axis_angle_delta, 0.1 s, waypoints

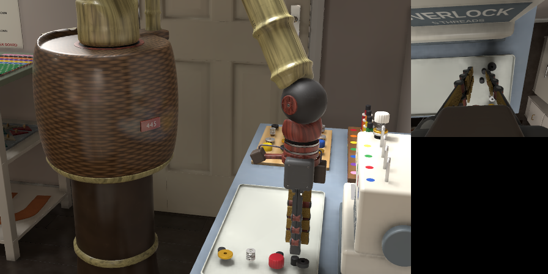R 704 -27 52, 1 -1 -100, 56 -83 1, 32. Base. Camera 1300 -800 608, -70 63 -34, 67 74 -1

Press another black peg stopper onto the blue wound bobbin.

position: -0.5 0.7 -1.0; rotation: 0.09 0.82 0.56 0.5
base: 0.0 0.1 0.0
